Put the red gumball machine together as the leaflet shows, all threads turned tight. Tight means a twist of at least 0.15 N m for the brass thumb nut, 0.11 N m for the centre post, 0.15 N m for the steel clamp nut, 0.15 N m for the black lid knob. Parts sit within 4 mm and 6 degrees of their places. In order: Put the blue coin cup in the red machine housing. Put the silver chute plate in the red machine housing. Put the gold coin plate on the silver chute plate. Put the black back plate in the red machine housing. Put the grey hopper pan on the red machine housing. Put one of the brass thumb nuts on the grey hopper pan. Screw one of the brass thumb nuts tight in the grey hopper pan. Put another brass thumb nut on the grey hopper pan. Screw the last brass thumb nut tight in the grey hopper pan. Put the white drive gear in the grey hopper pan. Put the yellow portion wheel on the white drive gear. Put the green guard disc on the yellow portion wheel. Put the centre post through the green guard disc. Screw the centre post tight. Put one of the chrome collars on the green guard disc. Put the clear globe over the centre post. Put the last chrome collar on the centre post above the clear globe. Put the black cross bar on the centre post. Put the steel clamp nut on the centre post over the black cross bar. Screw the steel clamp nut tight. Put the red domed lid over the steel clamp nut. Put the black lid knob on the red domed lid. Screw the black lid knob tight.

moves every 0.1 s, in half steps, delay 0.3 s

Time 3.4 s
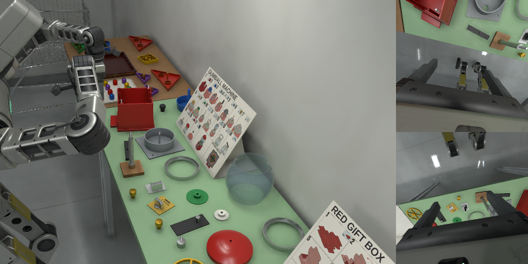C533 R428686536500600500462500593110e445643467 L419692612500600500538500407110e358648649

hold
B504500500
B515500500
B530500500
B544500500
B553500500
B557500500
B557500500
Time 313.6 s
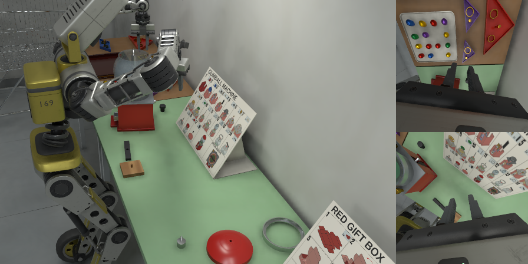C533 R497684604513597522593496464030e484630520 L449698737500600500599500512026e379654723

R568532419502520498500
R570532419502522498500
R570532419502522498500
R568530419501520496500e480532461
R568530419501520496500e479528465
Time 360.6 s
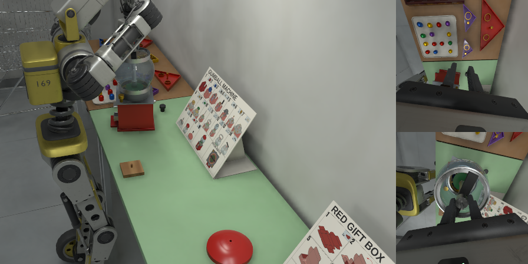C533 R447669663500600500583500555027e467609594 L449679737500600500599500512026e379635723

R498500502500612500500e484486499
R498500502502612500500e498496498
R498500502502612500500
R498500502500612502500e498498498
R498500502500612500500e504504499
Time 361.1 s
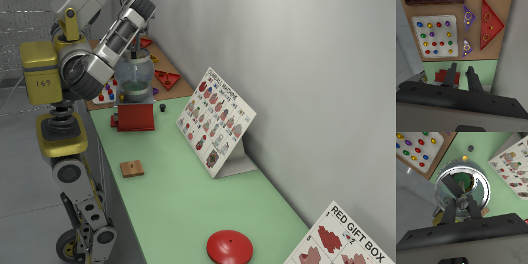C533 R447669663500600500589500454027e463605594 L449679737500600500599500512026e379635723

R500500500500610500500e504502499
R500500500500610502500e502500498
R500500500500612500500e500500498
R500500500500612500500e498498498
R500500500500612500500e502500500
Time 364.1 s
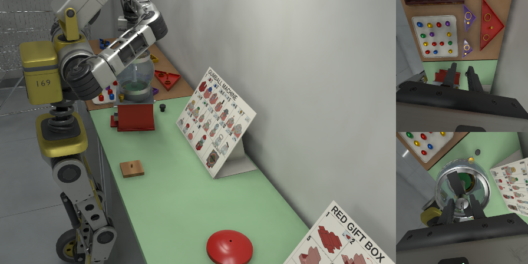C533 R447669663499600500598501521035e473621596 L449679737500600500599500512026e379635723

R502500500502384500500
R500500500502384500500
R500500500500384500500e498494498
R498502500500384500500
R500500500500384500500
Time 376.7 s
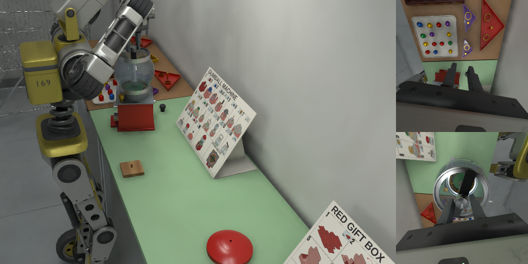C533 R447670663500600501424501434035e461603593 L449679737500600500599500512026e379635723

R500500500500384500500
R500500500500384500500
R500500500500386498500
R500500500500386498500
R500500500500384500500
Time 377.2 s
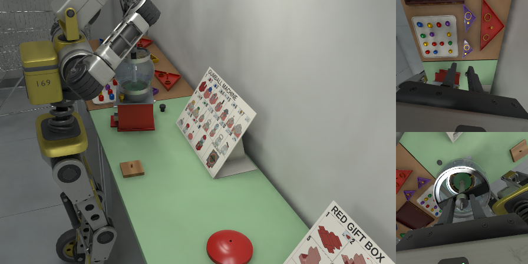C533 R447670663499600500514501401035e468610594 L449679737500600500599500512026e379635723

R500500500500384500500
R500500500500384500500
R500500500500384498500
R500500500500384498500
R500502500500384500500
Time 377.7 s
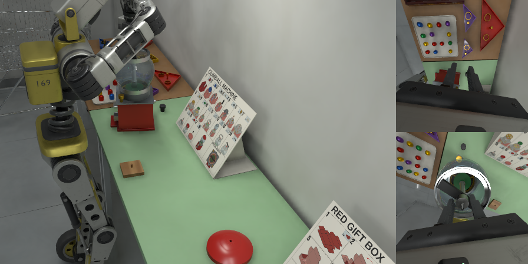C533 R447670663500600500594500467035e472617596 L449679737500600500599500512026e379635723

R500502500500384500500
R500500500500384500500
R500500500500384500500
R500500500500384498500
R500500500500384498500
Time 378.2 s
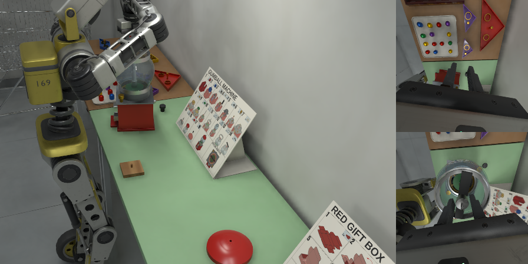C533 R447670663500600500572500569035e474623597 L449679737500600500599500512026e379635723

R498500500500386500500e500500500
R500500500500386500500e498492498
R502500500500384498500
R500500500500384498500e502506502
R500500500500384498500e500496500
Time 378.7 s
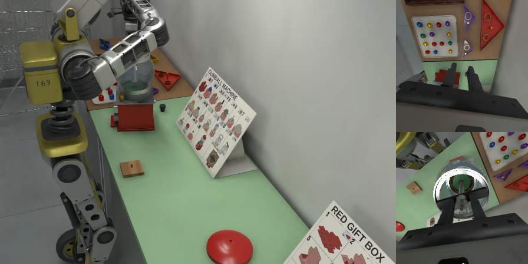C533 R447670663500600501472499596035e475625597 L449679737500600500599500512026e379635723

R500500500500384500500
R500500500498384500500
R500500500498392498500
R498500500500434498500
R500500500500476500500
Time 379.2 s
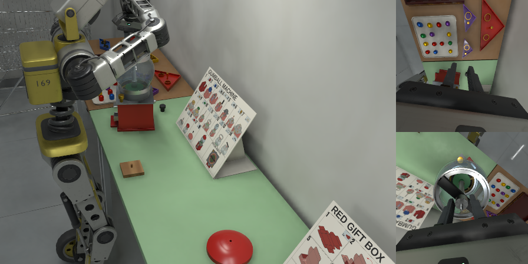C533 R447670663500600501402500519035e475627598 L449679737500600500599500512026e379635723

hold
hold
R500500500500502500464
hold
hold
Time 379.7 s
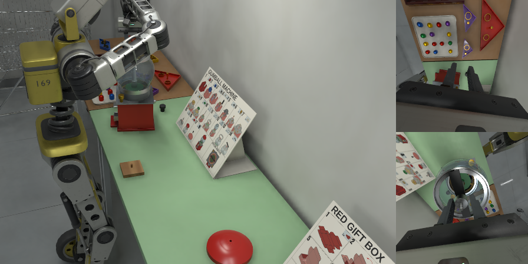C533 R447670663500600501401500488035e475628598 L449679737500600500599500512026e379635723

hold
R498500498500508500500
R498500498500548500500
R498500500500592500500
R498500500500612502500e495478495
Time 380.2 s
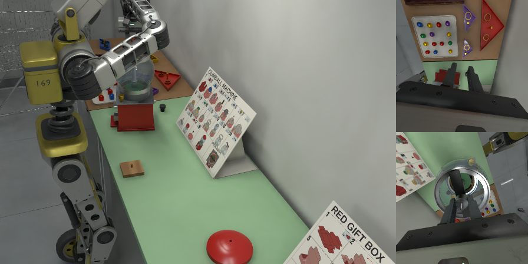C533 R447670663500600501400500491027e475628598 L449679737500600500599500512026e379635723

R498500498500616502500
R498500498500616500500
R498500500500616500500
R498500500502616502500
R498500500502616502500
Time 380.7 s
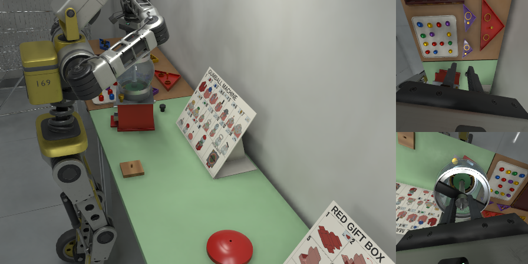C533 R447670663501600500438500579027e474623597 L449679737500600500599500512026e379635723

R498500500502616502500
R498500500502616500500
R498500500500616500500
R498500500502616500500e487474494
R498500500502614500500
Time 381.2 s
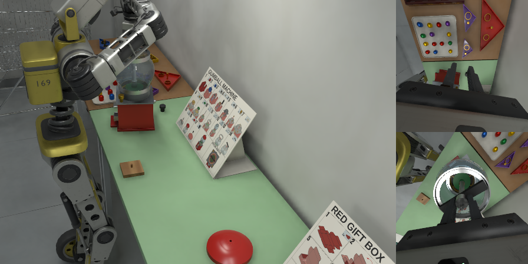C533 R447670663501600500542500591027e472618596 L449679737500600500599500512026e379635723

R498500500502614502500
R498500500502616500500
R498500500500616500500e479470496
R498500500500616500500
R498500500500616500500
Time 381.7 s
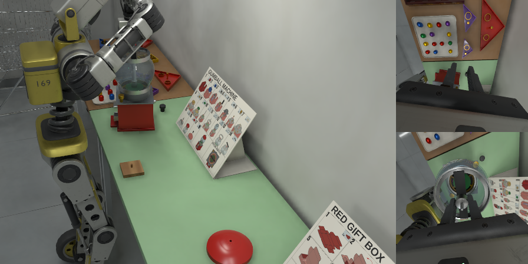C533 R447670663500600500600500505027e469612594 L449679737500600500599500512026e379635723

R498500500500616502500
R498500500500616502500
R498500502500616502500e485486497
R500500500502616500500e498498498
R500500500502616500500e502500498
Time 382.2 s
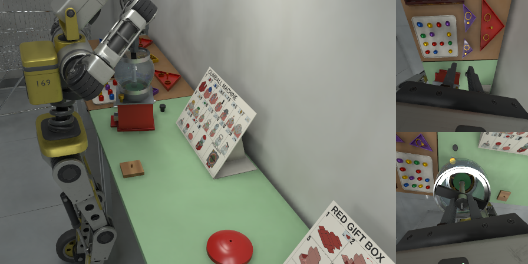C533 R447670663500600500550500413027e463604594 L449679737500600500599500512026e379635723

R500500500500616502500e500498498
R500500500502616502500e502500500
R500500500502608502500e502500500
R500500500500566500500
R500500500500524500500
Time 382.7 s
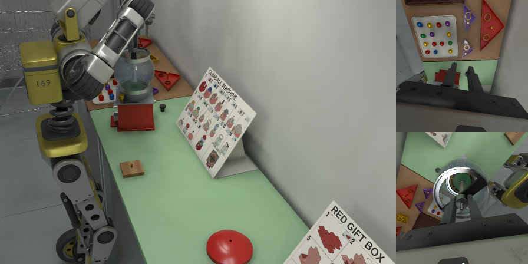C533 R447670663500600501445501416027e462604593 L449679737500600500599500512026e379635723

hold
hold
R500500500500498500510
R500500500500498500509
R500500500500492500500
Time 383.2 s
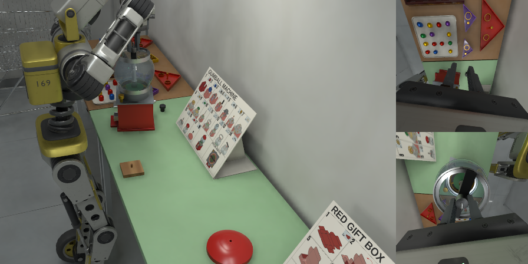C533 R447670663500600501423500436026e462604593 L449679737500600500599500512026e379635723

R500500500500452500500
R500500500500408500500
R500500500502388500500
R500500500502386500500
R500500500500384498500
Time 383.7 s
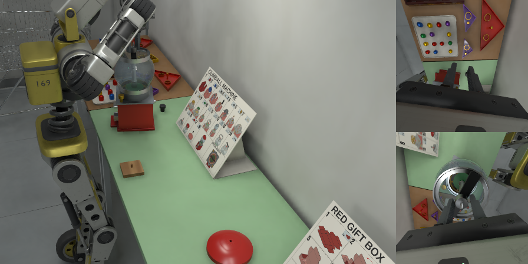C533 R447670663500600501451500413036e464606594 L449679737500600500599500512026e379635723

R500500500500384498500
R498500500500384500500
R500500500500384500500
R500500500502384498500
R500500500502386498500
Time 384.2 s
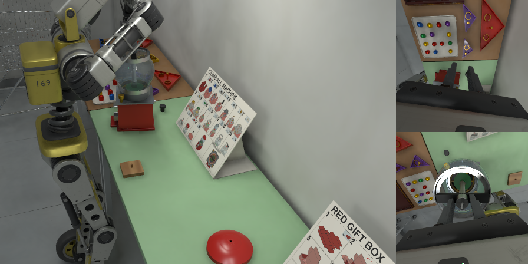C533 R447670663499600501555501416036e470613595 L449679737500600500599500512026e379635723

R500500500500386500500
R500500500500384500500
R500502500500384498500
R500502500500384498500
R500500500500384500500
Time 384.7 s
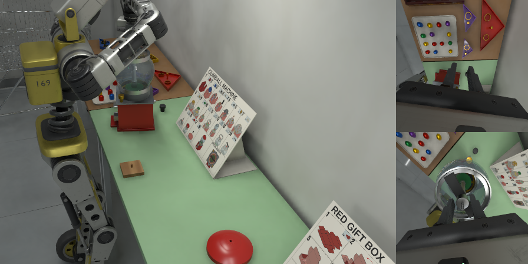C533 R447670663499600501599501510036e473620596 L449679737500600500599500512026e379635723

R500500500500384500500
R500500500500384500500
R500500500500384498500
R500500500500384498500e498496500
R500500500500384500500
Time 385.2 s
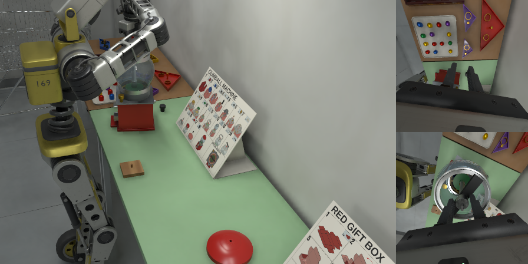C533 R447670663499600500536500593036e475625597 L449679737500600500599500512026e379635723

R500500500500384500500e502504500
R500500500500384500500e500496498
R500500500500384500500e497488496
R500500500500386498500
R500500500500386500500
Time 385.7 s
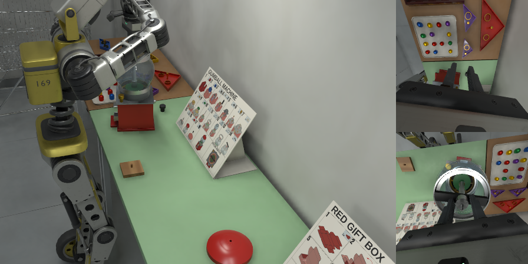C533 R447670663500600500433500575036e475625598 L449679737500600500599500512026e379635723

R500500500500392500500
R500500500502432500500
R498500500500476500500
hold
hold
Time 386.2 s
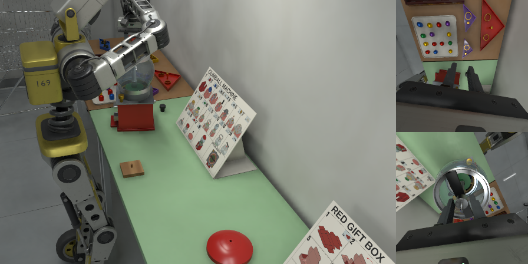C533 R447670663500600501400500490035e476627598 L449679737500600500599500512026e379635723

R502500500500500500464
hold
hold
hold
R498500500500508500500
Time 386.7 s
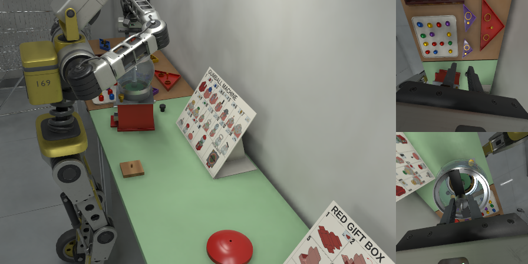C533 R447670663500600501401500489027e475628598 L449679737500600500599500512026e379635723

R498500500500548500500
R498500498500592500500
R498500498500610500500
R498500498500614500500
R498500498500614502500
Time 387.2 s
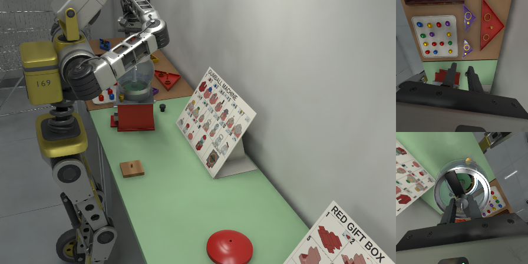C533 R447670663500600501403500524027e475626598 L449679737500600500599500512026e379635723

R498500500500614502500
R498500500500614502500
R498500500500614502500
R496500501500614502500e491476494
R496500501500614502500
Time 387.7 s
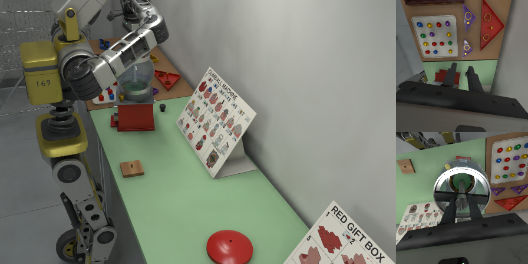C533 R447670663500600500475500597027e474622597 L449679737500600500599500512026e379635723

R498500500500614502500
R498500500500614502500
R498500500500614500500
R498500500500614502500
R498500500500614502500e485472495
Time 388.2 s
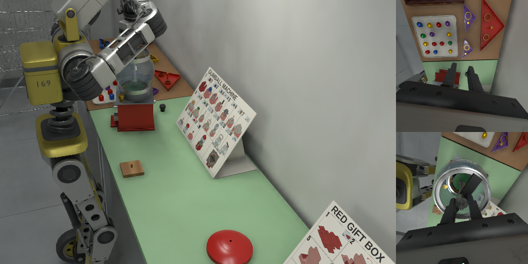C533 R447670663500600500574500567027e472616595 L449679737500600500599500512026e379635723

R498500500500614502500
R498500500500614502500
R498500500498614502500
R498500500498614502500
R498500500500614502500
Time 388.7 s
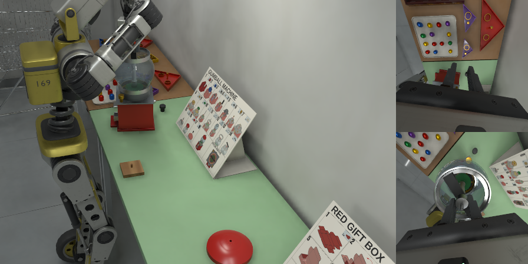C533 R447670663500600501594501467027e467609594 L449679737500600500599500512026e379635723

R498500500500616502500
R498500500500614502500e484486499
R498500500500602502500e498498500
R500500500500588500500e502502500
R500500500500578500500e506504501
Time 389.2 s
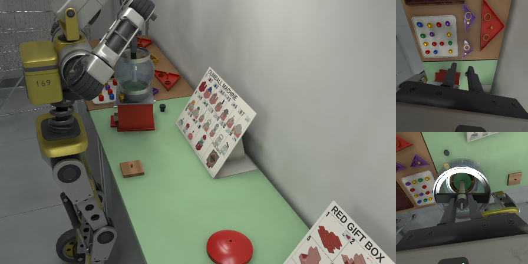C533 R447670663500600501516501401027e462603593 L449679737500600500599500512026e379635723

R500500500500570500500
R500500500500562502500e498496498
R502500500500558500500e504504499
R502500498500554500500
R502500498500548500500e502500498
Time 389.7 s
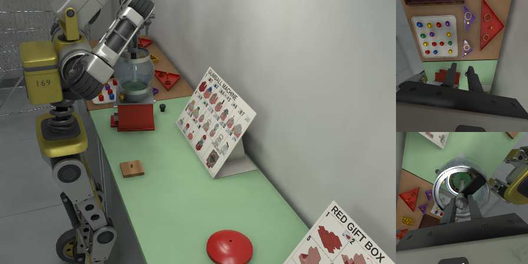C533 R446670664500600501448501414026e462603593 L449679737500600500599500512026e379635723

R502500498500530500500
hold
hold
hold
R501500496498504500513
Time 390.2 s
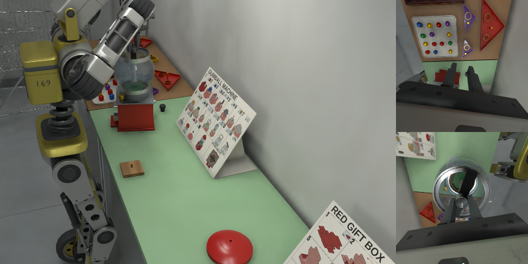C533 R447670664500600502424501435026e462604593 L449679737500600500599500512026e379635723

hold
hold
hold
R500500502
hold
hold
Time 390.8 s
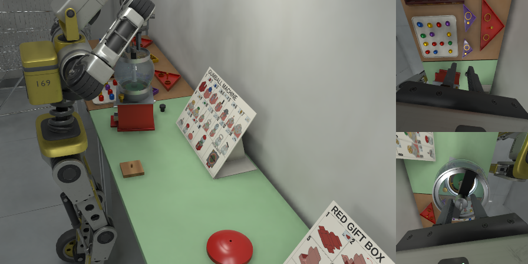C533 R447670663500600501423500436039e462604593 L449679737500600500599500512026e379635723

hold
R500480500500498500520
R503462493500496500500
R518468466500486498500
R534486436498472498500
R545502416498462498500
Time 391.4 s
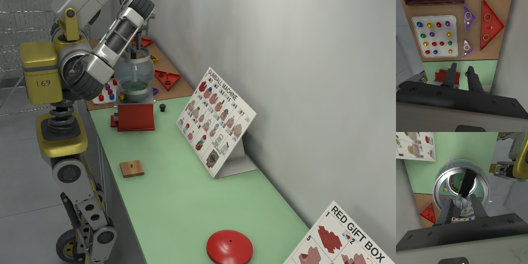C533 R447667663500600501424500436059e462603592 L449679737500600500599500512026e379635723

R547512409498458498500
R549518407496456499500
R549524407494458499500
R549528407496458499500
R547532407496458499500
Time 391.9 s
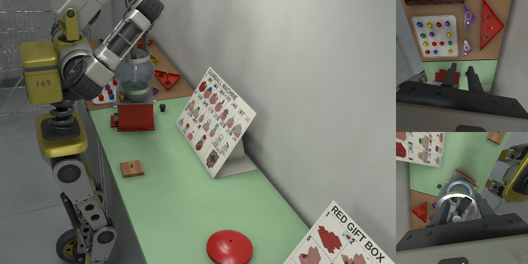C533 R457666644501600500447500415059e475600572 L449679737500600500599500512026e379635723

R547536409494460499500
R548536411494460499500
R548534411494460499500
R547534409494458499500
R547534409496458499500
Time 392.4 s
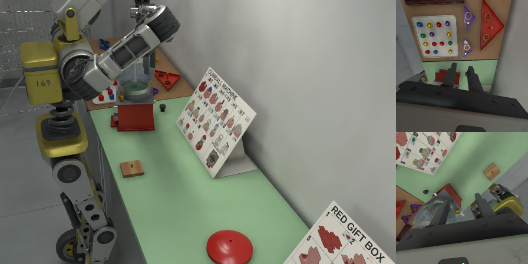C533 R471675618503600496484497401059e486607549 L449679737500600500599500512026e379635723

R547536409494460501500
R547536409494460501500
R548536411494458501500e487540413
R545534409494458501500
R545534409494458501500
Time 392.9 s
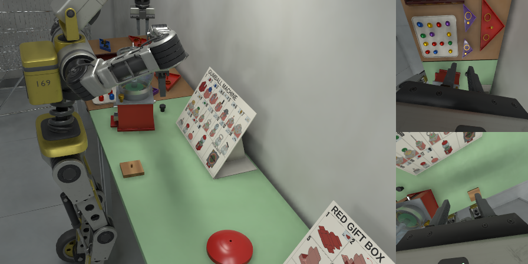C533 R484685593505600493523492403059e489619524 L449679737500600500599500512026e379635723

R547536409494460501500
R548534411492460502500
R548534411492458500500
R548534411494458501500
R547534409492458502500e453534446
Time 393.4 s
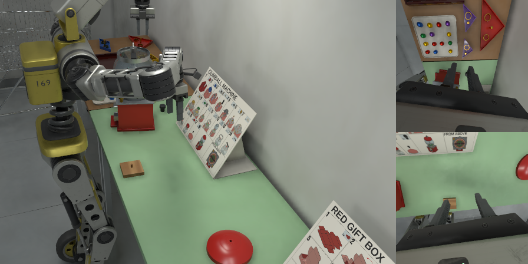C533 R497694568506599491558489419059e481632501 L449679737500600500599500512026e379635723

R547536409492458502500e455530456
R548534411493458504500e460540463
R548534411493458504500
R547536409493458504500
R548534411493458504500
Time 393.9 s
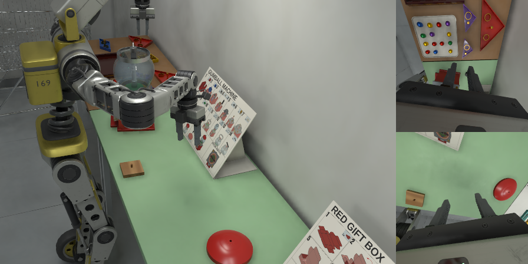C533 R510704543509599488585486449059e469643487 L449679737500600500599500512026e379635723

R548534411493460504500
R547534409493460504500
R547534409493458504500
R548534411491458504500
R548534411491458504500
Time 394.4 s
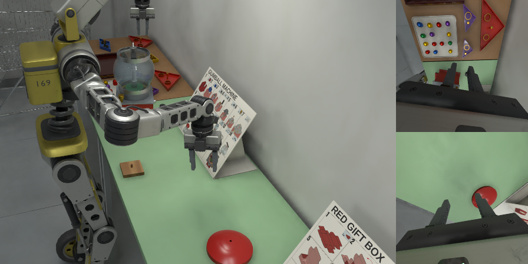C533 R523714518510598485598488485059e462649482 L449679737500600500599500512026e379635723

R550534411491458504500
R548534411491458504500
R548534413493460504500
R545534418493462505500
R542530424491464506500
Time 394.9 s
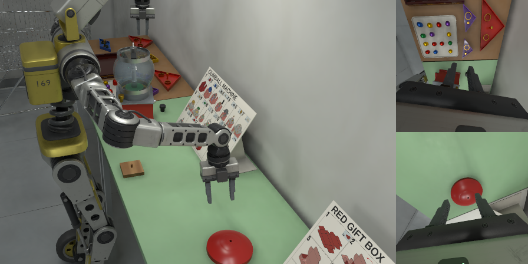C533 R536723493512597481597493525059e464649483 L449679737500600500599500512026e379635723

R537526438493470504500
R530522453494476501500
R517522474496486501500
R506522491
R502514498500498500500
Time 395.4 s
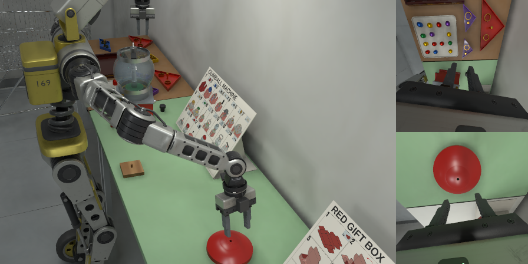C533 R547732472514597479584500554059e474651490 L449679737500600500599500512026e379635723

R500506500
hold
hold
hold
R500516502500502500500
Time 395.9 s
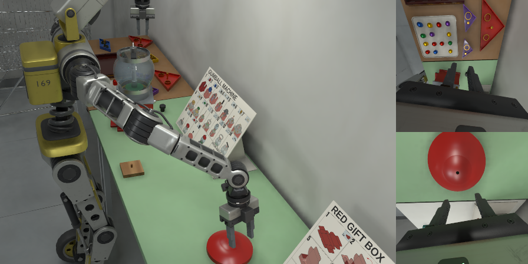C533 R549736470515597479581501558059e476653492 L449679737500600500599500512026e379635723

R501532504
R503540505
R502540502
R500534500
R498524502
R497518505
